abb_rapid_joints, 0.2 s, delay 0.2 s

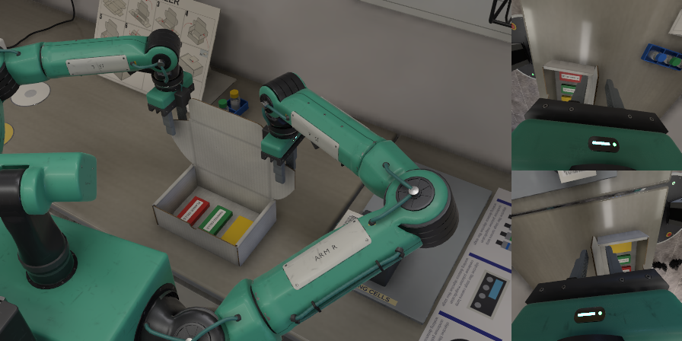R joints 123 44 -110 109 -67 86 -21, 534 -206 191, -1 0 -100, -99 16 1, 34. L joints 109 28 -95 94 -73 93 -34, 589 90 188, 0 0 -100, 99 -17 0, 34. Torso joints 481. Base. Camera -341 -573 1177, 62 31 -72, 40 -92 -5
T_ROB_R: MoveAbsJ [122.6,44.2,-110.1,108.7,-67.2,86.4,-21.2], vmax, fine, tool0;
T_ROB_R: g_MoveTo 34.2;
T_ROB_L: MoveAbsJ [109.0,27.7,-95.4,93.9,-73.2,92.6,-34.0], vmax, fine, tool0;
T_ROB_L: g_MoveTo 34.5;
Set_torso [481.3];
Set_base [0.0,0.0,0.0];

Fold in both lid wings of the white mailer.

T_ROB_R: MoveAbsJ [123.5,44.2,-111.3,109.1,-67.1,85.2,-21.3], vmax, fine, tool0;
T_ROB_R: g_MoveTo 0.2;
T_ROB_L: MoveAbsJ [108.9,27.7,-95.4,93.8,-73.4,92.4,-34.5], vmax, fine, tool0;
T_ROB_L: g_MoveTo 0.5;
Set_base [-0.1,0.0,0.0];
